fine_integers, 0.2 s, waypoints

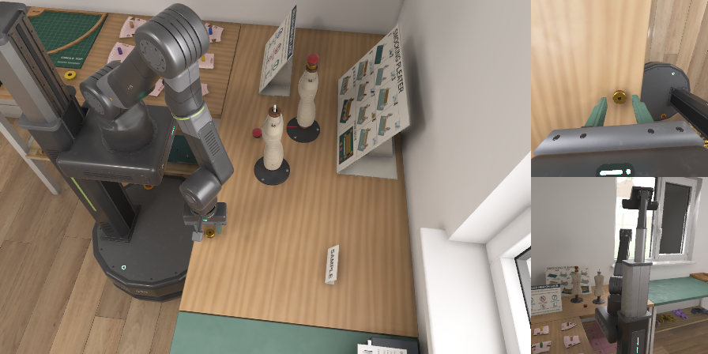R 341 -248 31, 0 0 -100, -99 -11 0, 45. Base. Camera 541 -737 1096, -5 54 -84, 99 11 1
34051,-24847,3113,-23369,20970,28,4467,0,0,0

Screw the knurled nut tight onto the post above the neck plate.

34056,-24863,3153,-23360,20988,-22,4467,5,-10,-1
